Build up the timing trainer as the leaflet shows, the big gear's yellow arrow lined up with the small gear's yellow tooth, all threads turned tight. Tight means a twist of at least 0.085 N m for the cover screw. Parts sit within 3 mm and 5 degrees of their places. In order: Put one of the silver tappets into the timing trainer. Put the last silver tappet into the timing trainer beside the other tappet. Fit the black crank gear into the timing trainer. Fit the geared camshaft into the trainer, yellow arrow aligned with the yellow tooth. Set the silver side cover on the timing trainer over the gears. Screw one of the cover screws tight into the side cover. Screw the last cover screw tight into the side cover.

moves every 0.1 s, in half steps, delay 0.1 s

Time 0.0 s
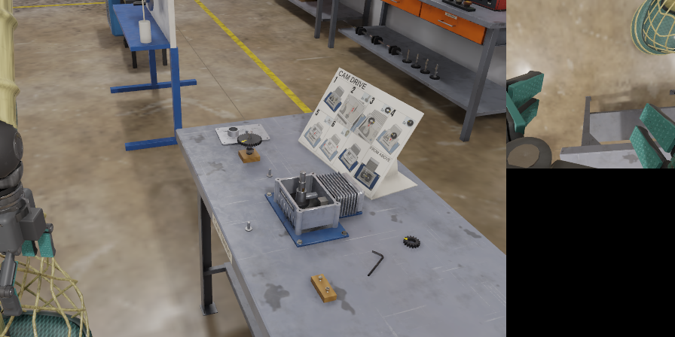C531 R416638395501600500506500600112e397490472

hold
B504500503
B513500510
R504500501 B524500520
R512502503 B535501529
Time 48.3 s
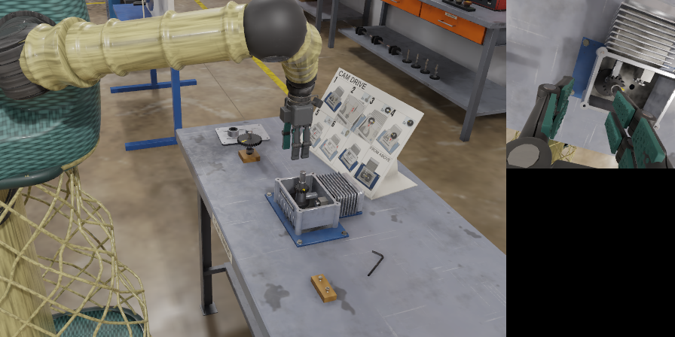C531 R533676577500600501534501406049e510561472

R441504614500492500500e515504604
R442512613500492500500e511508609
R444518613500492500500e507512608
R444520613502492501500e503518609
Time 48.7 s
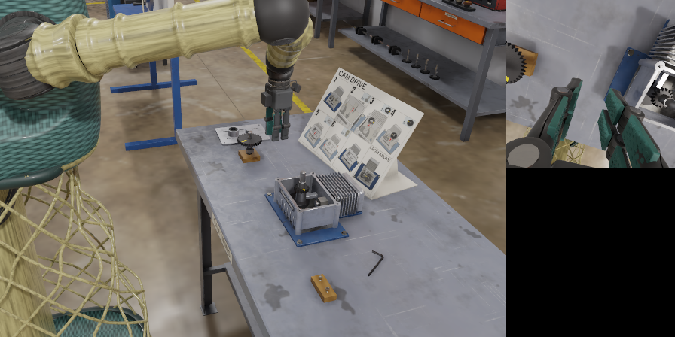C531 R521676601500600500540500408034e513561496

R442526611502492501500e499526608
R446530605500494500500e495530607
R453536593500494500500e492532595
R462536577502494499500e492530575
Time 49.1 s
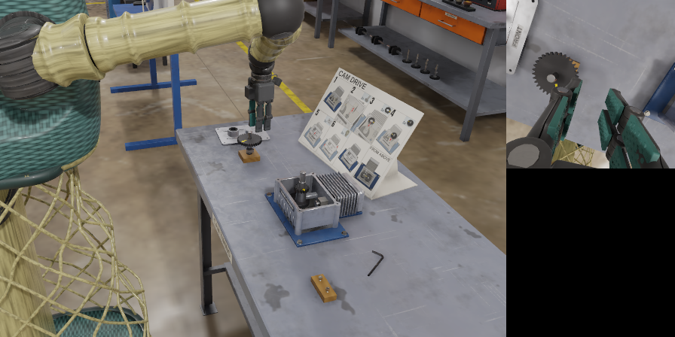C531 R509682625500600499544500410034e513567520

R474534549502496499500e494528550
R487526525e496520528
R495516509e499512512
hold
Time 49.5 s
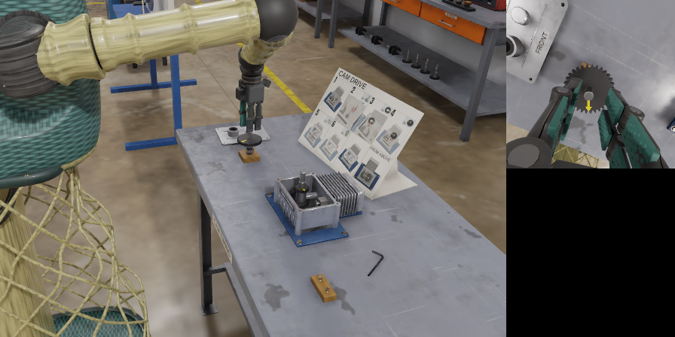C531 R502689637500600500547500412034e512572533

R500500500
hold
hold
hold
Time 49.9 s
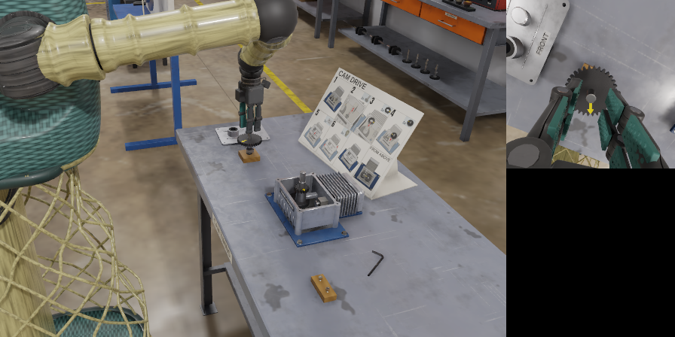C531 R502690638500600500547500412034e512573533

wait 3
R501514498
R501530498
R498534499
R498528501e501520504
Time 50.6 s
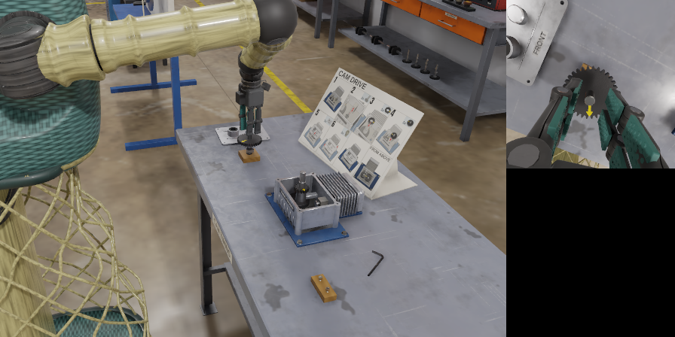C531 R503693637500600500547500412034e512575534

R498522499e501518502
R501514498e501514504
R500506500
hold
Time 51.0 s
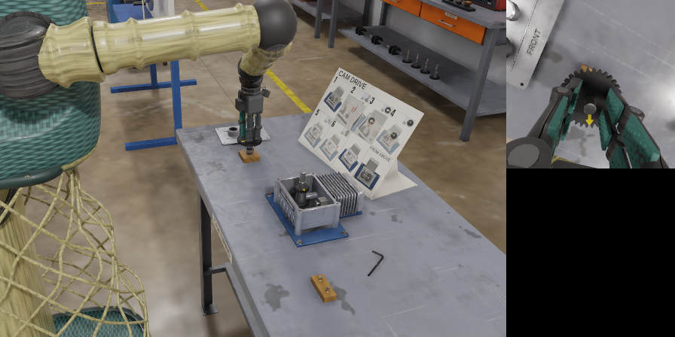C531 R502698637500600500547500412034e512578534

hold
R500500500
R500500500500500500466
hold
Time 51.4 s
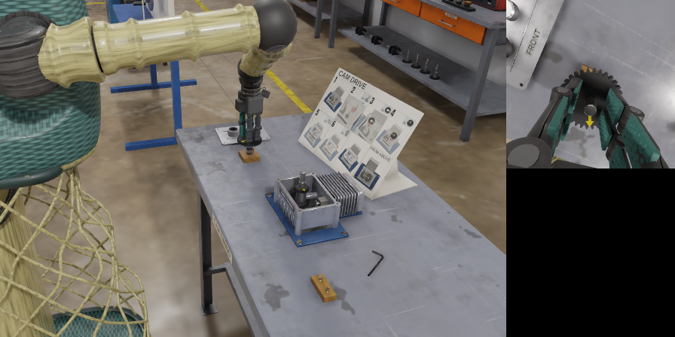C531 R502698637500600500547500412033e512578534

hold
hold
hold
hold
R500490500
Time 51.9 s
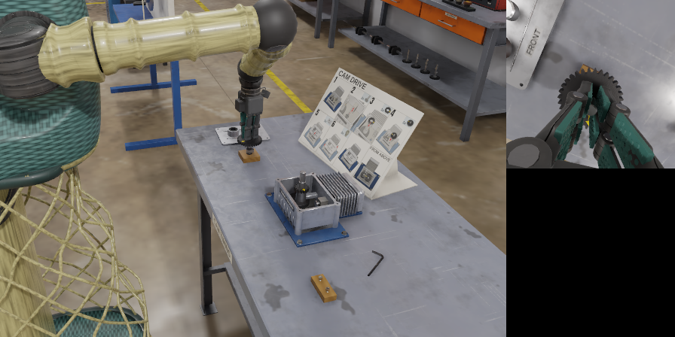C531 R502698637500600500547500412009e512578535

R500478500
R500460500
R501448496500502500500e499468487
R506436485500510500500e502462471
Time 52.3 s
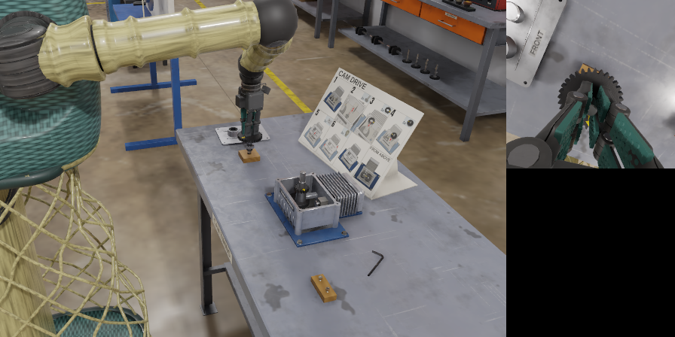C531 R503693637500600500547500412009e512575534

R513436466500522500500e504458457
R525442440500536500500e504454439
R530450421499548502500e504456424
R531458409499556502500e502458418
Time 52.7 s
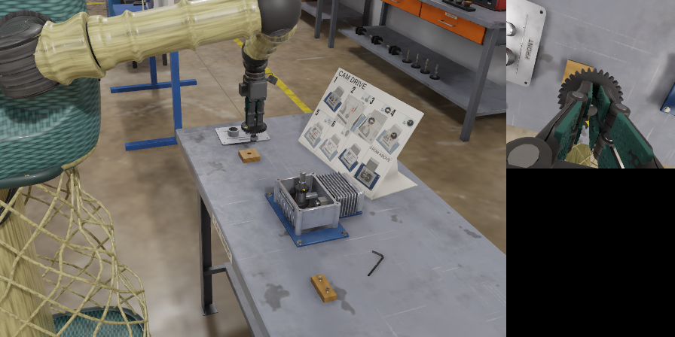C531 R506681628500600500528500404009e512566524

R530466407500558500500e499458415
R528474406500558500500e496464416
R527476402498558499500e492464415
R525480401498558501500e491468414
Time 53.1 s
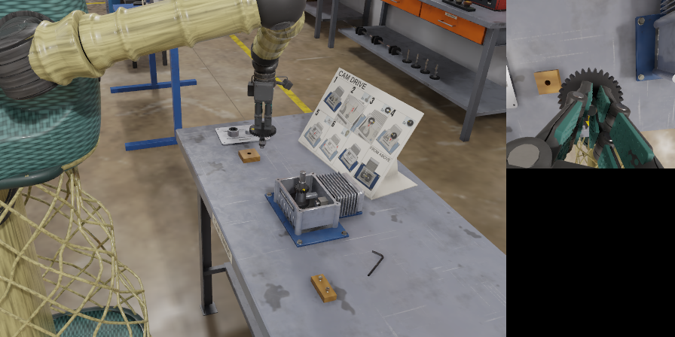C531 R513675608500600501485501401009e512558505

R525482403499558502500e487470413
R525484403500558500500e484474415
R525486401498558499500e482478416
R531488403498558499500e479480417
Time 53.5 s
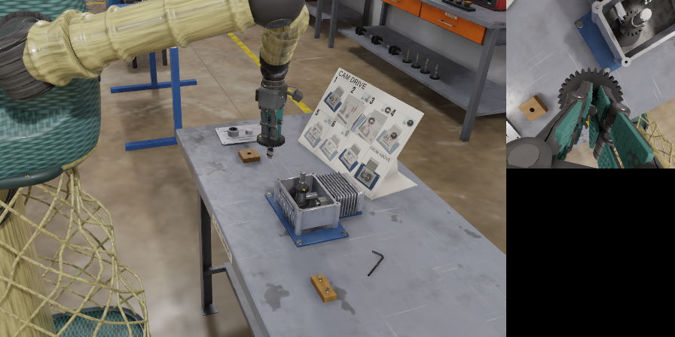C531 R518672586500600500444500417009e510551486

R533492405500558500500e478486421
R538494407500560500500e477490425
R544496410499560502500e478492431
R554500417498558501500e481500441
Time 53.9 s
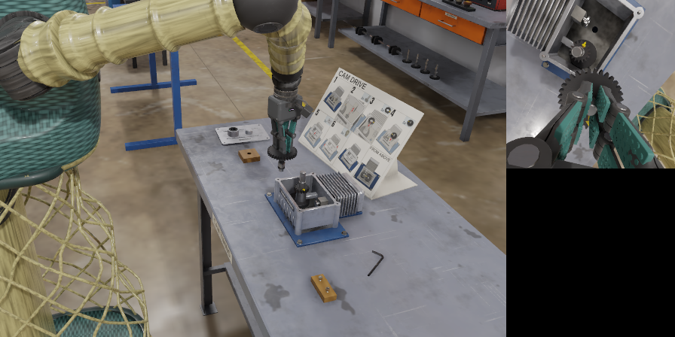C531 R526671566500600500414500449009e505548468

R562504426498554499500e486506453
R566510443499546498500
R561512461501538498500
R545514479500524500500
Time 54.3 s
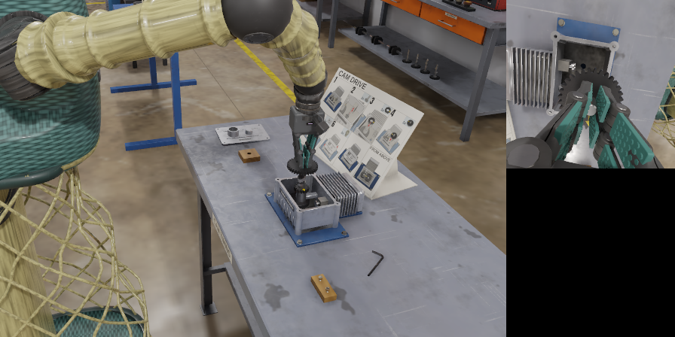C531 R540673551500600500401500485009e502549458

R529512492498514499500
R513506497
hold
R498496501
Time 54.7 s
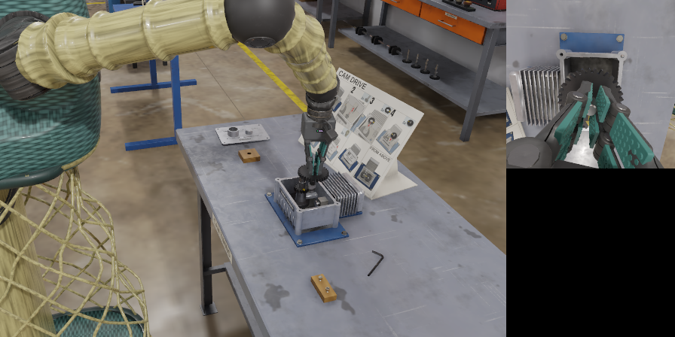C531 R545676549500600500400500495009e502551458

hold
hold
hold
hold
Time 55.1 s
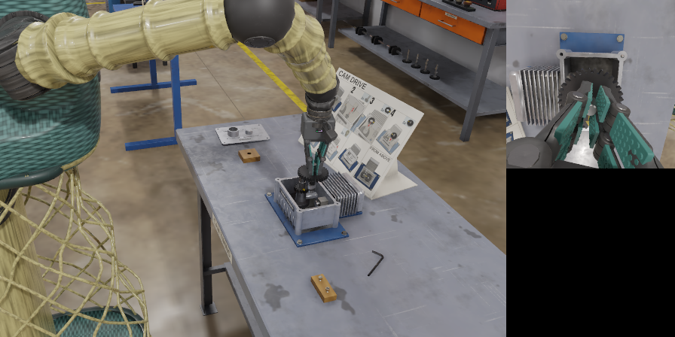C531 R545676549500600500400500494009e502551458

R497494503
hold
hold
hold
R498516499500498500500e504516499
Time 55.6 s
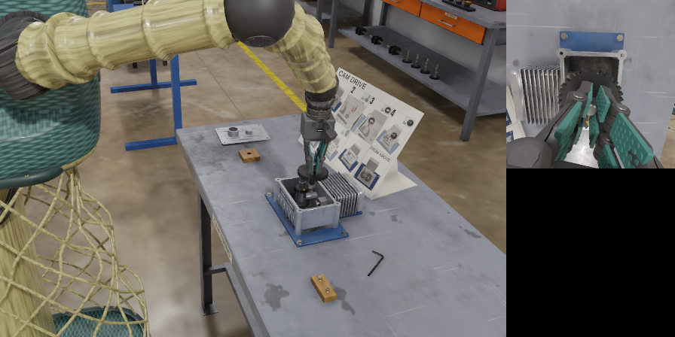C531 R545675549500600500400500494009e503551458

R498536499500496500500
R498552499
R499558502
R499552502e513532512
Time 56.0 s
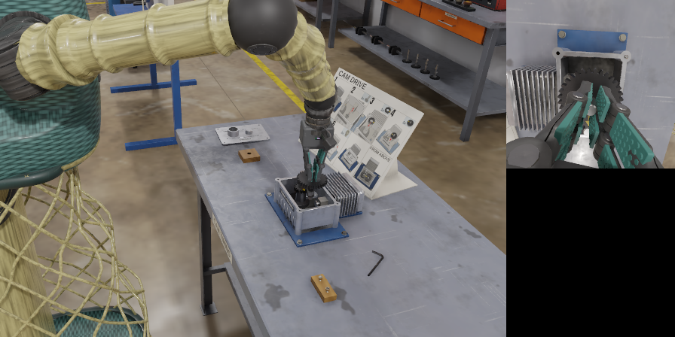C531 R545683549500600500400500492009e504555460

R498540501
R498524499
R498516499
R499510502
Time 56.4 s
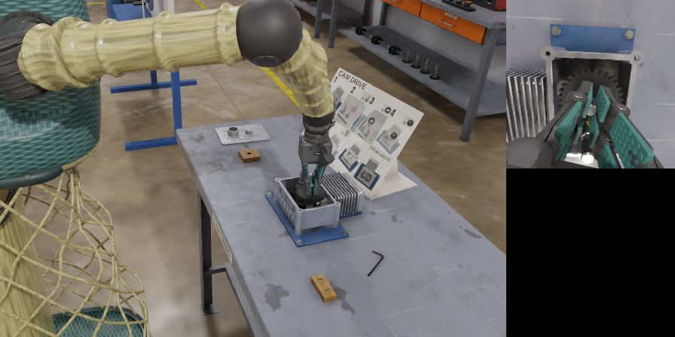C531 R545693549500600500400500493009e507561462

R498510501
R498508501
R498508499
R498508499
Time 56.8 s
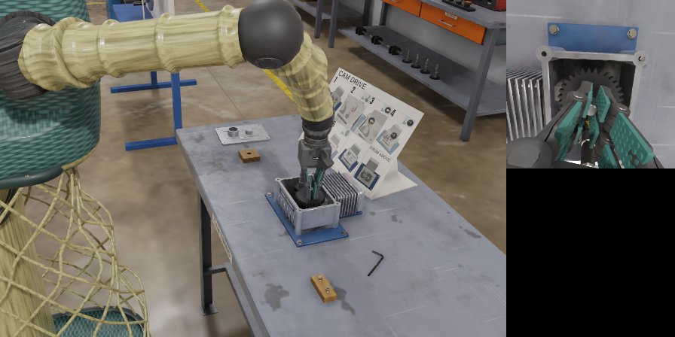C531 R545696549500600499400500493009e508562464

R500506500
R499502502
hold
hold
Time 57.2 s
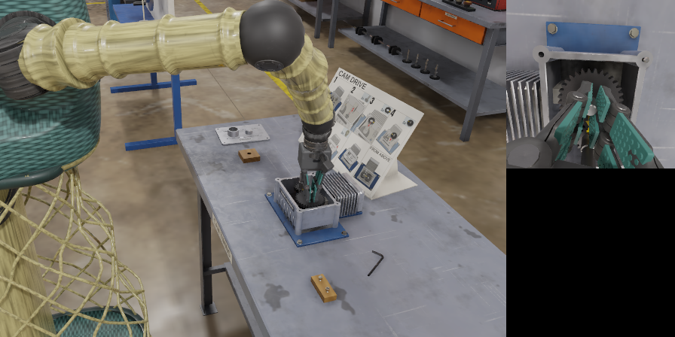C531 R545698549500600499400500493009e508563464

R498500501500500500523
hold
hold
R500500500
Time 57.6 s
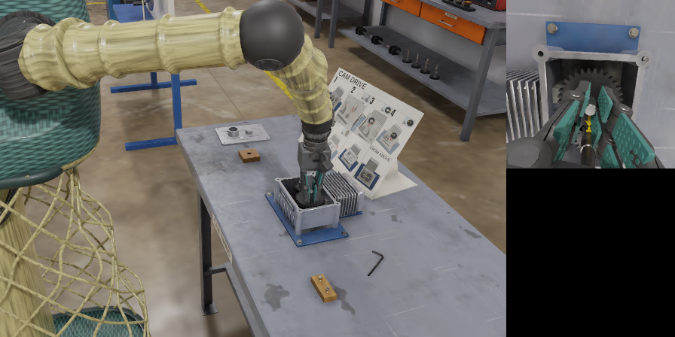C531 R545698549500600499400500493023e508563465

hold
hold
hold
hold
R499482502e496496491
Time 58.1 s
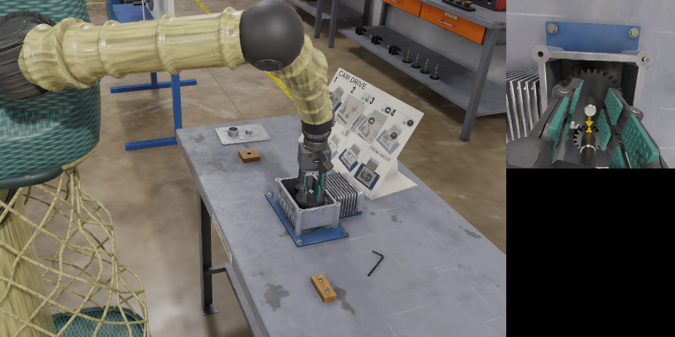C531 R545698549500600499400500493032e508563464

R499460502
R496438507
R490430520500498500540e488462492
R480434550500498500540e495466517
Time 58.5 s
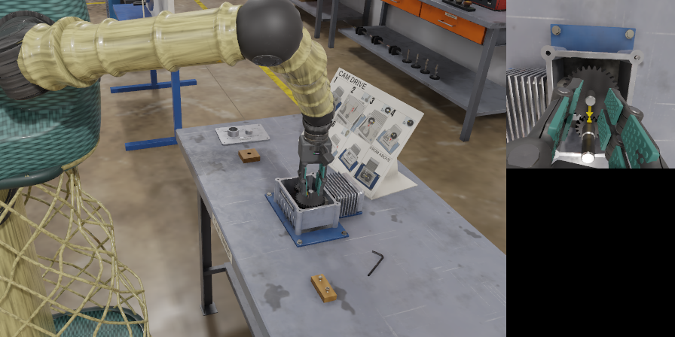C531 R545691549500600500400500493032e506559462

R470450579499498502540e507474550
R461470601499496502540e515480575
R456486614500494500540e518488586
R453498616500494500528e519498597
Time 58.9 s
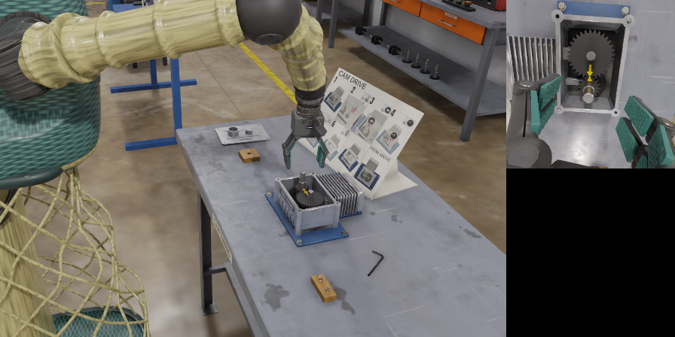C531 R539679565500600500400500491084e507553471

R454504614500496500500e516504598
R454512614500496500500e513510601
R456516612502494501500e510514598
R456520612502494501500e507520602
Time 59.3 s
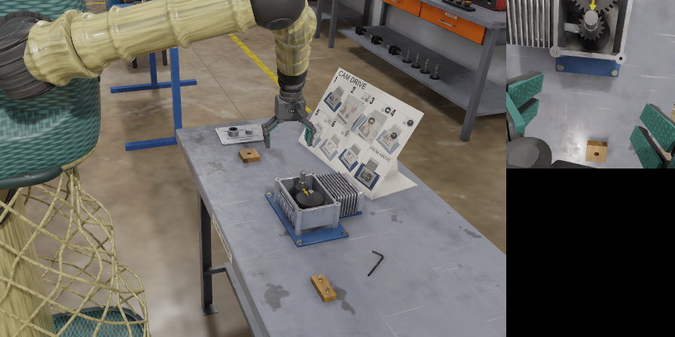C531 R530680586500600499401500487112e511553493

R456522612e505526603
R454524614502496501500e500528604
R455528610502494499500e495528600
R457530610501494498500e491534601
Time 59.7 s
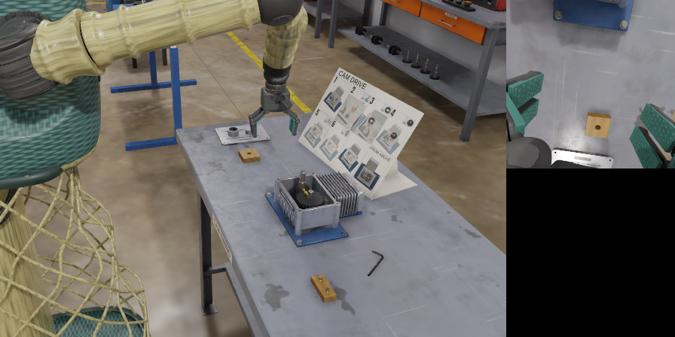C531 R521684611499600499401499484112e512559516

R457532609e486538602
R457532610502496501500e483540599
R455534610502494499500e479546600
R457538609502494499500e473548596
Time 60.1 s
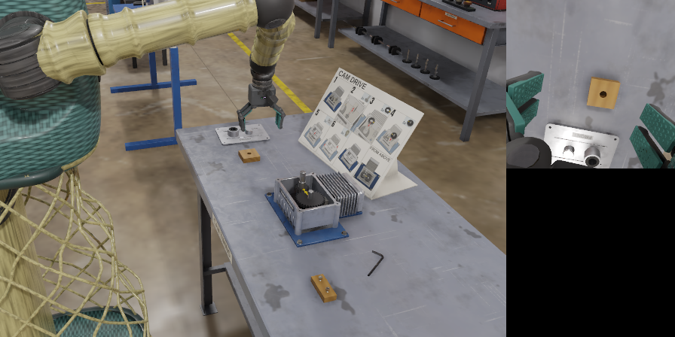C531 R510692638499600499402499480112e509567539

R458542607e469554595
R458542605502496499500e466556594
R460544601502496499500e460558591
R465544588501496498500e460558578
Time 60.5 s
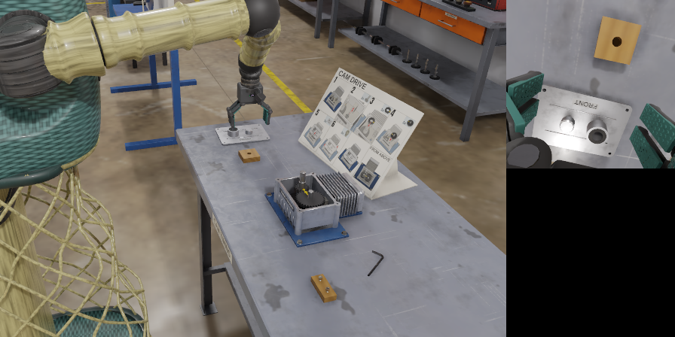C531 R501701662499600500403499476112e502579560

R472540571
R483534547502498499500
R491526526
R497514510
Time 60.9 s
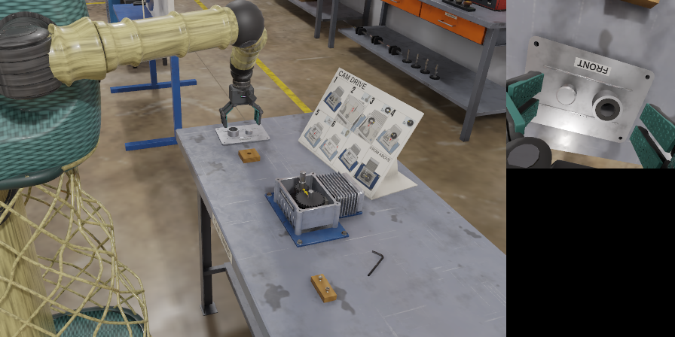C531 R494709678499600499403499474112e494590575

hold
R501500498
hold
hold
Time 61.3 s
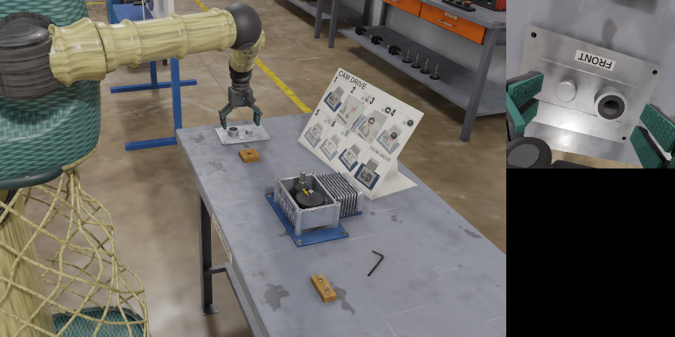C531 R493711679500600500403500474112e494591576

hold
R502500499
R503500497
hold
hold
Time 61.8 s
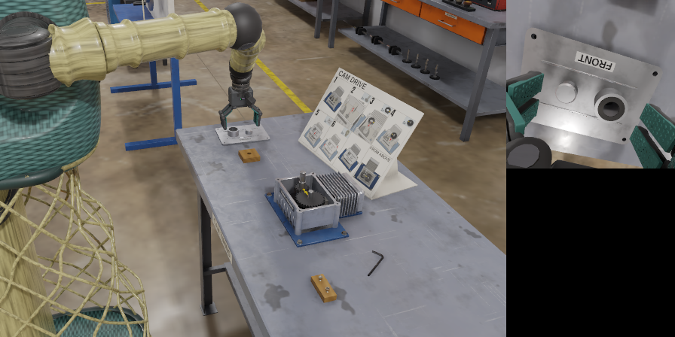C531 R494711679500600500403500474112e494591576

hold
R500510500
R498522499
R498526499
R498522499
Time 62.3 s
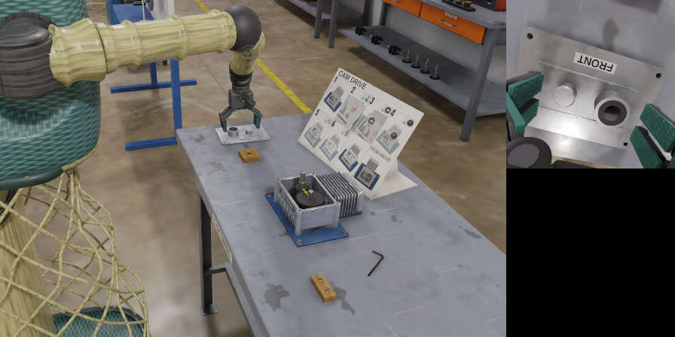C531 R494714679500600500403500474112e494593576

R500514500
R499510502
hold
hold
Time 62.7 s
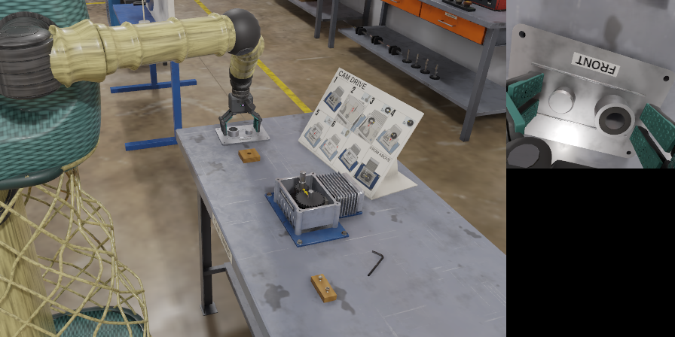C531 R494718679500600500403500474112e493595577

hold
hold
hold
R498500499
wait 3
R500498500500500500460
R500498500500500500460
R500500500500500500460
hold
